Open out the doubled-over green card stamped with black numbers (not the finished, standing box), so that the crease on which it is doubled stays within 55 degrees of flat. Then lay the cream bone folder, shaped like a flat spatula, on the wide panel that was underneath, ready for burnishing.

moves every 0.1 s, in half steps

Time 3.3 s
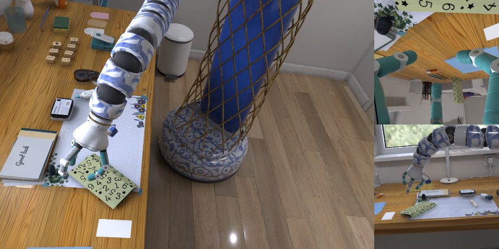C546 R460685368468584456549474416064t500460642i534520641m465520641e497621464

R500560486494504500500
R499544490
hold
hold
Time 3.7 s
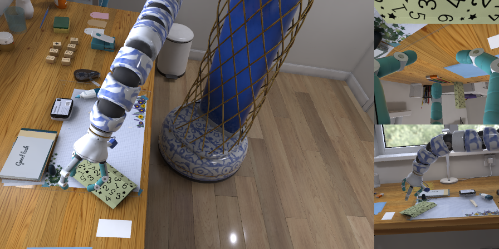C546 R460693366468583455547473416064t500460642i534520641m465520641e498623462

R500500500
hold
hold
R503514500
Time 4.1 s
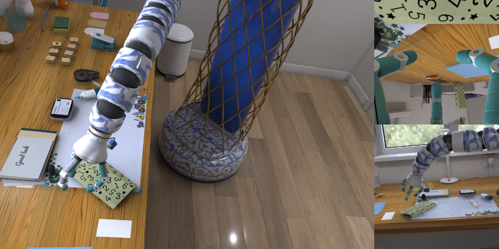C546 R459694366468583454547472416064t500460642i534520641m465520641e498623462

R503530500
R503544500501500499500
R501548501
R500542503
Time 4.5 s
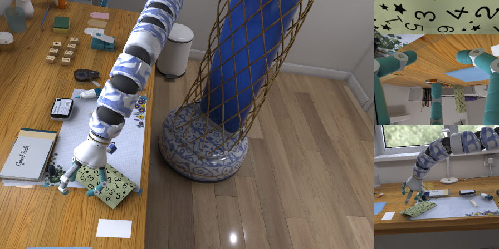C546 R460700365468583455547472416064t500460642i534520641m465520641e498623460

R500530503
R503518503
hold
hold
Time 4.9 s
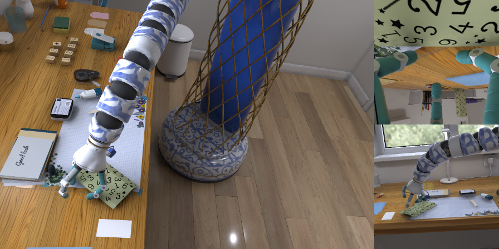C546 R459703365468583455547472416063t500461641i534520641m465520641e499624458

hold
R504500504
R506498506
R507496507500500497500t500498501
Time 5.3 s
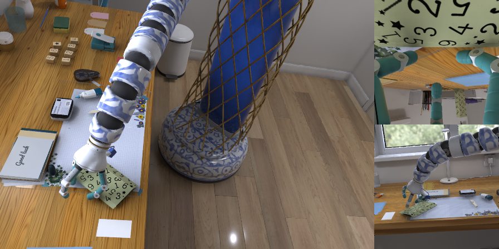C546 R459704366468583455547473416063t500461641i535520641m465520641e499624459

R507496510503502497500
R501498521506510494500e499486499
R498500533507520493500e500490500
R497500542509526492500e500500506
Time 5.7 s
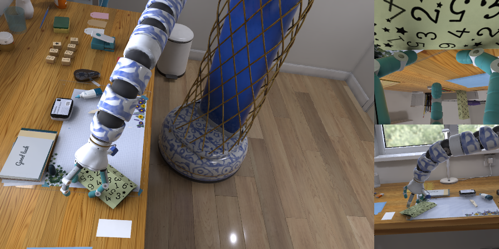C546 R460703368468585458543474414064t500460642i535520641m465520641e499623459

R495500547509530492500
R495500549507530493500t500498500
R495500549506532494500
R498500552503532497500
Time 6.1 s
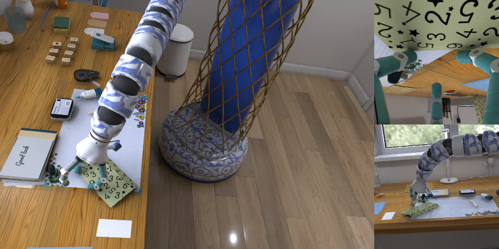C546 R459704376466588467527476407063t500461641i535520641m465520641e499628462

R500498548501530499500
R501500538500522500500t500500501
Rt500499501
R500500508501506501500
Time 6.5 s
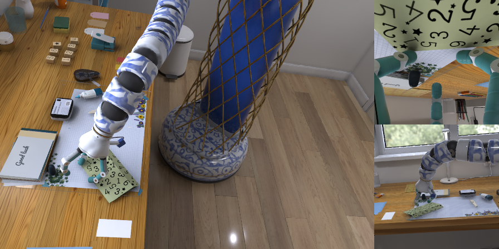C546 R458704382462588472514476404063t500461642i535520641m465520641e503636466

hold
hold
Rt500498500
R503500506500502500500
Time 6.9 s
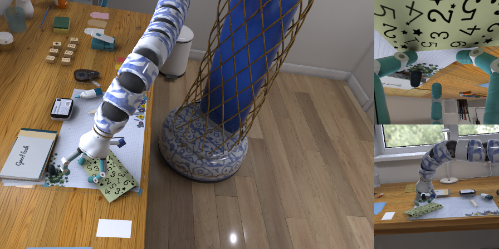C546 R458704382462589473513477404063t500461642i535520641m465520641e504635465

R506500511500504500500t500498500
R508500520500506500500
R510500524500508500500
R510498521499508501500
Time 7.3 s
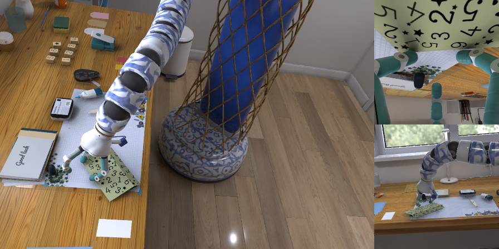C546 R459704385461589475511477403063t500461641i535520641m465520641e506638466

hold
R501492504t500499500
R493478496
R490470490
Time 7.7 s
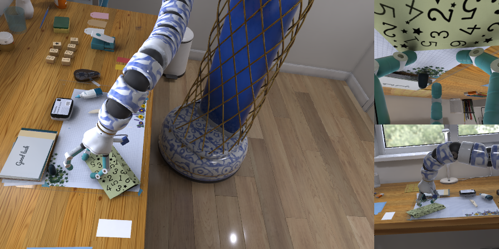C546 R459703386460588475509477403064t500460641i535520641m465520641e507640467

hold
R497486497
hold
hold
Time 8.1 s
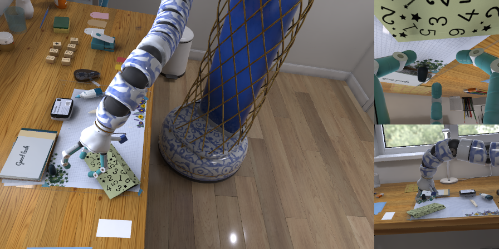C546 R458700385460588475508476403064t500460641i535520641m465520641e506637466

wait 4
R503496500
hold
hold
R501492501
R501480501e494476500
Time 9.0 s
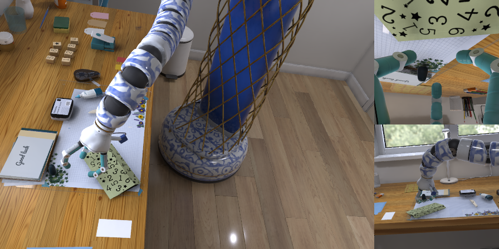C546 R458700385460588475508476403064t500460641i535520641m465520641e506637466

R501460501t500501500e494458500
R501444501e494442497
R503440500e497438497
R503446500e497442497
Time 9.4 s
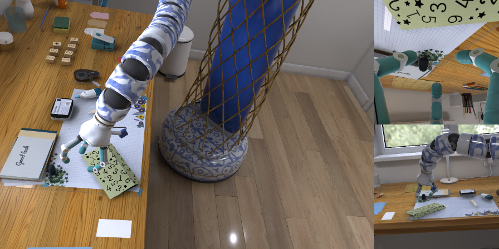C546 R458693385460588475508476403064t500460641i535520641m465520641e506630467

R503462500
hold
hold
hold
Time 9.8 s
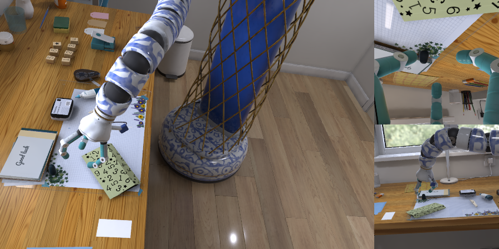C546 R458688385460588475508476403064t500460641i535520641m465520641e506626466

R503496506501500499500i499499499m501499499
R505496531504498496500t500504496i495497494m505497494
R508494559507496493500t500505494
R512494586511494489500t500504495i496498494m504498494
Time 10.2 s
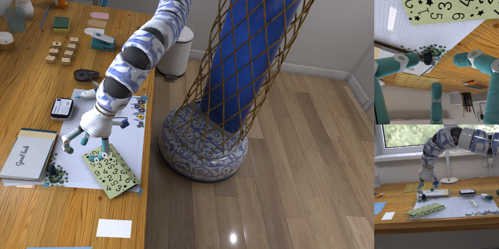C546 R459688390463590476509478403053t500465637i530517636m470517636e507628469

R512498606514494486500t500502497i497498496m503498496
R515496615516494485500i498499497m502499497
R519502622517492483500t500502498
R519502622517492483500t500502498
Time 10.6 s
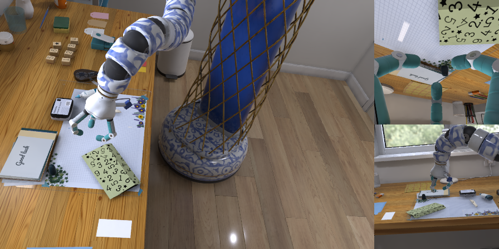C546 R461688408471594482512485402048t500467634i527516633m473516633e510635477

R523510626519492482500t500502501i496498498m504498498e525524545
R523510623517492480500t500499501i501500500m499500500
R526514623517492480500t500501499i501500501m499500501
R527522622517492477500i502501501m498501501e531480543
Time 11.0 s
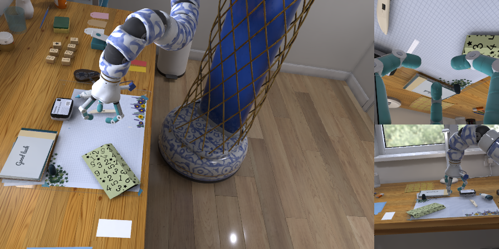C546 R464689428481598488516491402047t500468634i527515633m473515633e515640485

R527522619517490477500e536466543
R530528622517490475500e529458544
R534532629519490470500
R532534612517492472500
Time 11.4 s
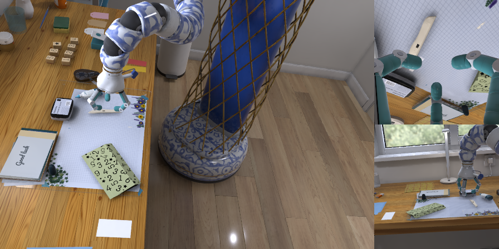C546 R469694446494600496520497402047t500469633i527516633m473516633e520637492

R522522571511494480500
R510508533
R506502511
hold
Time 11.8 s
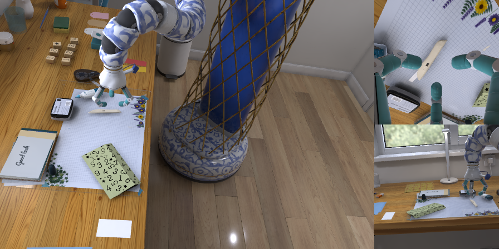C546 R471696453500600500522500402047t500469633i527516633m472516633e520635495

Re496490501
hold
hold
hold
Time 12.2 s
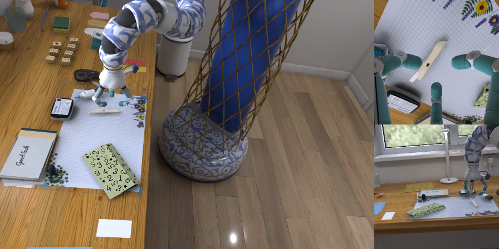C546 R471696453500600500522500402047t500469633i527516633m472516633e520633495

R501498501
R501498501
R503504500
R504518501
R506532500500502500500
R506542500
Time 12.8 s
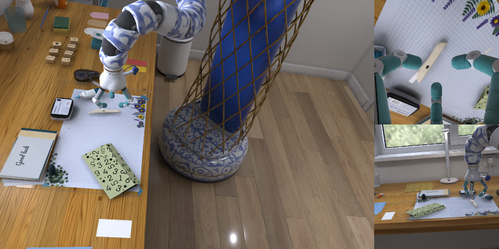C546 R471699453500600500522500402047t500469633i527516633m472516633e520635495

R504544501
R504544501
R504540501499502501500
R504534499
